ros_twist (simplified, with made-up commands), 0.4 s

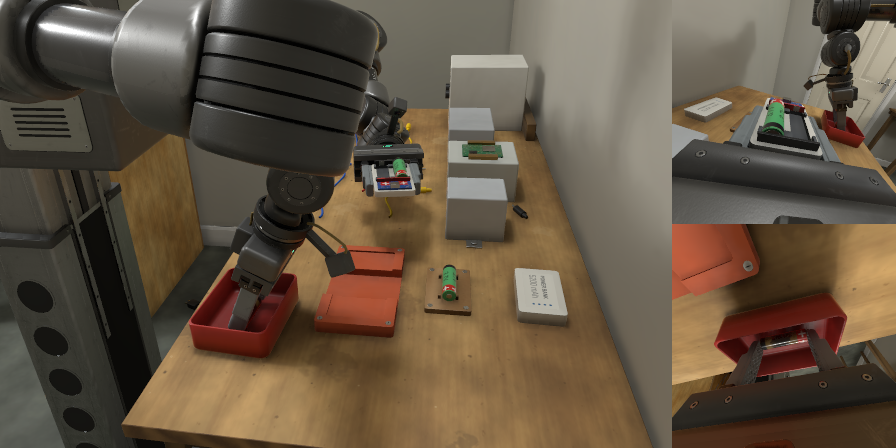R 278 -192 879, -40 3 -91, -7 -100 0, 63. L 440 23 953, 18 -98 0, -98 -18 0, 58. Base. Camera 511 -753 1308, -18 86 -47, 98 18 -4

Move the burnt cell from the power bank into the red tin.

right_twist: {linear: {x: 0.000, y: 0.000, z: 0.000}, angular: {x: 0.00, y: 0.00, z: 0.00}}
right_gripper: {position: 0.074}
left_twist: {linear: {x: 0.000, y: 0.000, z: 0.000}, angular: {x: 0.00, y: 0.00, z: 0.00}}
left_gripper: {position: 0.048}
cmd_vel: {linear: {x: 0.000, y: 0.000}, angular: {z: 0.000}}
